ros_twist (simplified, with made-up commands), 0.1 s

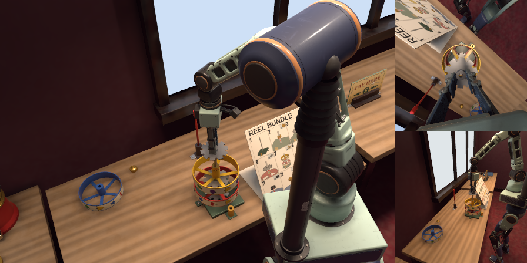R 326 277 278, 0 0 -100, -96 28 0, 27. Base. Camera -551 375 1166, 73 -4 -68, -13 -99 -7

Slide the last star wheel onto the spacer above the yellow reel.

twist: {linear: {x: 0.001, y: 0.000, z: -0.088}, angular: {x: 0.00, y: 0.00, z: 0.00}}
gripper: {position: 0.001}
cmd_vel: {linear: {x: 0.000, y: 0.000}, angular: {z: 0.00}}
